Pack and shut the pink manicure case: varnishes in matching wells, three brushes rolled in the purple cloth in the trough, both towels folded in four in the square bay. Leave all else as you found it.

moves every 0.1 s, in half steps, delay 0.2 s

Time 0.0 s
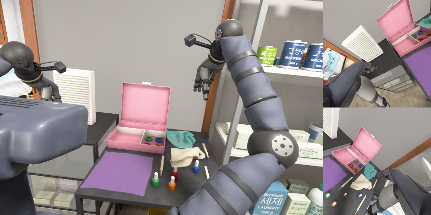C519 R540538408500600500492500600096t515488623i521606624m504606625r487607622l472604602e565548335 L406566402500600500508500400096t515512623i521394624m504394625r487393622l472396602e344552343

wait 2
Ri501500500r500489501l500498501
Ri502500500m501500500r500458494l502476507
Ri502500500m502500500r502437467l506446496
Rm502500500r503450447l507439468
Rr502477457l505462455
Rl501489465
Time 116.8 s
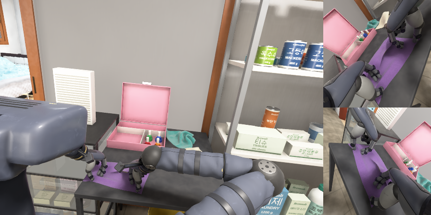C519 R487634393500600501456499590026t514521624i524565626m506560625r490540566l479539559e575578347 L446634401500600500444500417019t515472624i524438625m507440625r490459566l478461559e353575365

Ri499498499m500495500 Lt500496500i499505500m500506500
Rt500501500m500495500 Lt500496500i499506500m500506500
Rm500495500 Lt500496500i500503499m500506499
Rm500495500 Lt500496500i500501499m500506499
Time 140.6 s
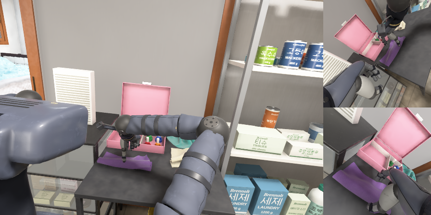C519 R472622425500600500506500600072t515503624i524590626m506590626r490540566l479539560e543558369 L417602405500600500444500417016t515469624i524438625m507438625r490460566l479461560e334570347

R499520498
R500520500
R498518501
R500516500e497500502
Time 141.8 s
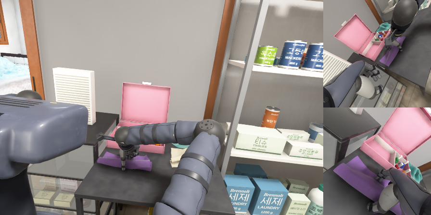C519 R471633426500600500506500600072t515503624i524590626m506590626r490540566l479539560e542562371 L417602405500600500444500417016t515469624i524438625m507438625r490460566l479461560e334570347

hold
Rt500505500i500498500m500496500
Rm500495500
Rt500505500i500497500m500495500
Rt500505500i500497500m500495500
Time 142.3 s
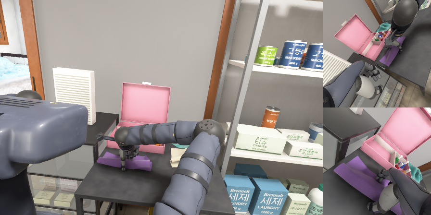C519 R471633425500600500506500600067t515506624i524589626m506587626r490540566l479539560e542562371 L417602405500600500444500417016t515469624i524438625m507438625r490460566l479461560e334570347

Rt500505500m500495500
Rt500504500i500497500m500495500
Rt500504500m500495500
Rt500504500i500497500m500495500
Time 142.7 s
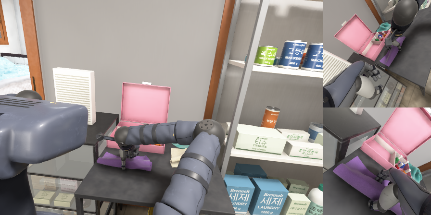C519 R471633425500600500506500600057t515512624i524586626m506581626r490540566l479539560e542562371 L417602405500600500444500417016t515469624i524438625m507438625r490460566l479461560e334570347

Rt500504500i500497500m500494500
Rt500504500i500496500m500494500
Rt500504500i500496500m500494500
Rt500504500i500496500m500494500
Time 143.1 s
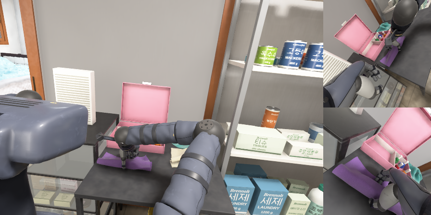C519 R471633425500600500506500600047t515516624i524582626m506575626r490540566l479539560e542562371 L417602405500600500444500417016t515469624i524438625m507438625r490460566l479461560e334570347

Rt500504500i500495500m500494500
Rt500504500i500494499m500494499
Rt500505500i500494499m500493499
Ri500494500m500493499
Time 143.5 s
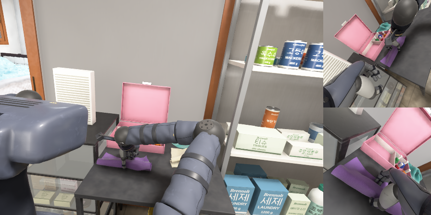C519 R471633425500600500506500600040t515518625i524576626m506570626r490540566l479539560e542562371 L417602405500600500444500417016t515469624i524438625m507438625r490460566l479461560e334570347

Rt500501499
Ri500496500m500499499
Rt500501500i500494500
Rt500501500
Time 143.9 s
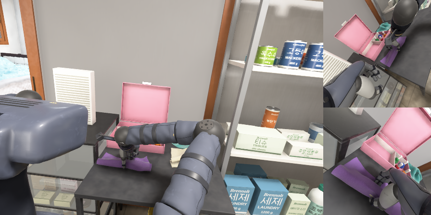C519 R471633425500600500506500600036t515518624i524570626m507568626r490540566l479539560e542562371 L417602405500600500444500417016t515469624i524438625m507438625r490460566l479461560e334570347

Ri500495500
Ri500493500
hold
Ri500492499
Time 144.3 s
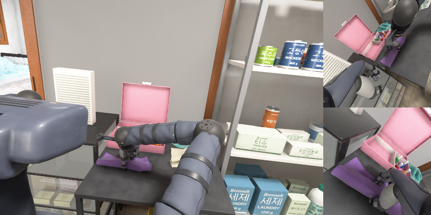C519 R471633425500600500506500600035t515516624i524566626m507568625r490540566l479539560e542562371 L417602405500600500444500417016t515469624i524438625m507438625r490460566l479461560e334570347

Rt500507499i499494498m500498499
Rt501516498i498491497m499494498r500500497l500500498
Rt502523496i498488496m499491497
Rt502523495i498487496r500500497l501500497
